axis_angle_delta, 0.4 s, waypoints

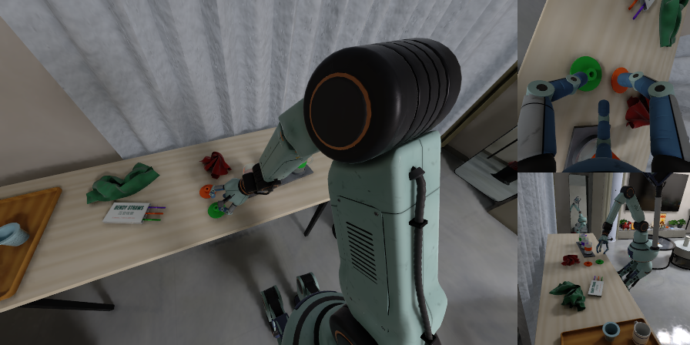R 424 219 878, 33 60 -73, 93 -9 35, 46, tips 0 -33 147, 26 15 147, -26 15 147. Base. Head -18 50. Camera 49 186 1451, 61 -20 -77, -31 -95 0

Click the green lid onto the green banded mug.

position: 0.6 1.4 -2.5; rotation: 0.90 -0.28 -0.34 0.1; gripper: 0.8; thumb: 0.0 1.2 -0.3; index: -1.1 -0.7 -0.5; middle: 1.1 -0.7 -0.5
head: 0.1 0.0
